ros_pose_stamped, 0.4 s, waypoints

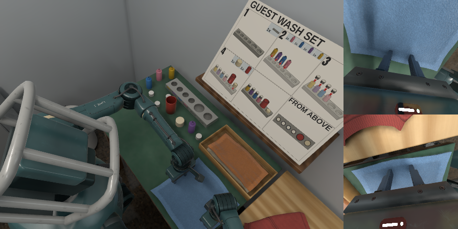R 369 -252 19, -1 0 -100, -100 0 1, 44. L 376 -52 19, 1 0 -100, -100 1 -1, 44. Base. Camera 112 -287 939, 38 44 -81, 79 -61 4
right_pose: {position: {x: 0.3694, y: -0.2525, z: 0.0191}, orientation: {x: 0.707, y: -0.708, z: -0.002, w: 0.002}}
right_gripper: {position: 0.0443}
left_pose: {position: {x: 0.3763, y: -0.0524, z: 0.0191}, orientation: {x: -0.704, y: 0.710, z: -0.003, w: 0.001}}
left_gripper: {position: 0.0443}
base: {forward: 0.0000, left: 0.0000, turn_left: 0.000}

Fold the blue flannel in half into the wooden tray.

right_pose: {position: {x: 0.3694, y: -0.2524, z: 0.0139}, orientation: {x: 0.707, y: -0.708, z: -0.002, w: 0.002}}
right_gripper: {position: 0.0413}
left_pose: {position: {x: 0.3764, y: -0.0524, z: 0.0139}, orientation: {x: -0.704, y: 0.710, z: 0.000, w: -0.002}}
left_gripper: {position: 0.0413}
base: {forward: 0.0000, left: 0.0001, turn_left: 0.000}
